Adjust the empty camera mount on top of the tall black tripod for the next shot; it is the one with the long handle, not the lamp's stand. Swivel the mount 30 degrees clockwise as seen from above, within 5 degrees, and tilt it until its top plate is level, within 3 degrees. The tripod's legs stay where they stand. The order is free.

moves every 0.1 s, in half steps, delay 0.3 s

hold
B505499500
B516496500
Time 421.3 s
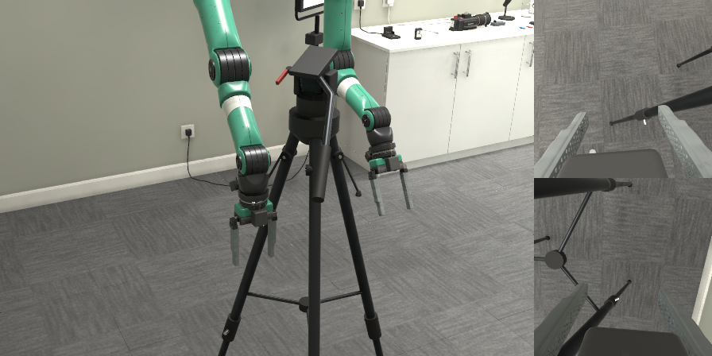C525 R492721608500600500410500455080e477616649 L586720669521588457410500456080e548639745

B528494500
B532493500
B522495500
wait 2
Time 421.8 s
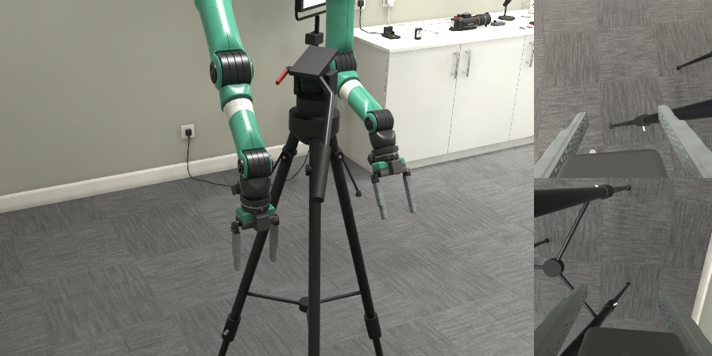C525 R493721601500600500410500455080e478617644 L588720662521588457410500456080e550639740

hold
hold
hold
R499500498
R496502486494498500500e496508507
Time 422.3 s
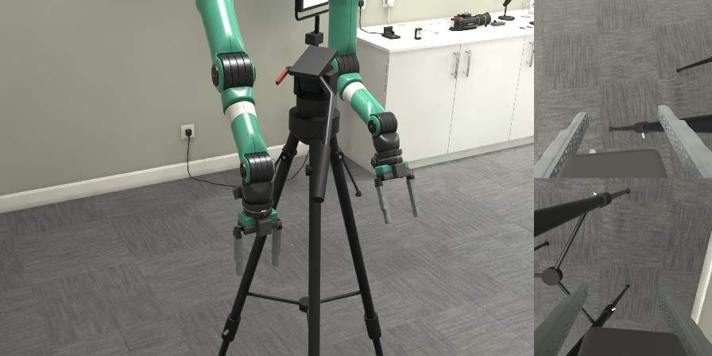C525 R494721598500600500410500455080e480616638 L588720658521588457410500456080e551639734

R490504470485494500500e491516516
R484506454475490501500e486528527
R481506441466488503500e483530531
R481502434460486503500e483532537
R481498433457484505500e483532537
R483492435457484505500
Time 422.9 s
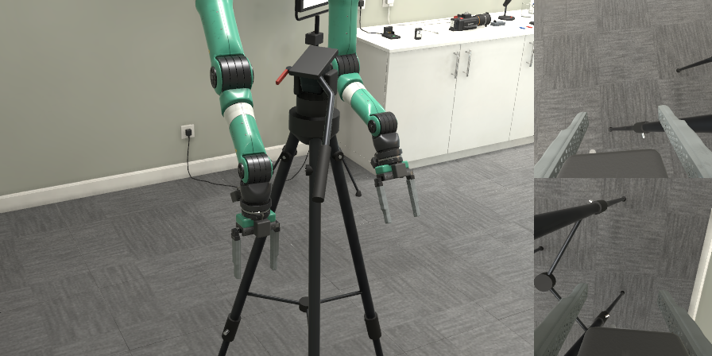C525 R493721593500600493412497453080e478619640 L588720658521588457410500456080e551639734

R486490440457484507500
R490484447457484507500
R493480452457484507500
R495474457457482507500
R497470458457482507500
